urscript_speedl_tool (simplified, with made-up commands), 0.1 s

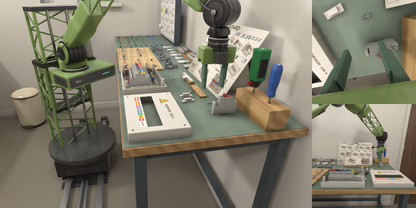R 198 282 707, 0 100 1, 99 0 17, 55. Base. Camera 377, 0 45 90, 100 0 0

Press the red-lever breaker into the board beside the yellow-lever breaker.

speedl(in_tool([-0.117, 0.105, 0.014, 0.00, 0.00, 0.00]), a=5)
rq_move(120)
set_base([0.000, 0.000, 0.00])
